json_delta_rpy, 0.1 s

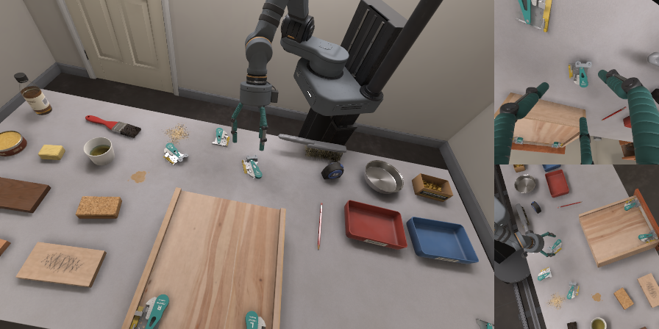R 414 253 115, 3 42 -91, -73 -61 -31, 108. Base. Camera 646 789 740, -24 -56 -79, -96 23 13

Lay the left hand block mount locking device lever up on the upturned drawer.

{"arm": {"position": {"x": -1.4, "y": 0.7, "z": -13.2}, "rotation": {"roll": -0.6, "pitch": 1.7, "yaw": -1.6}}}
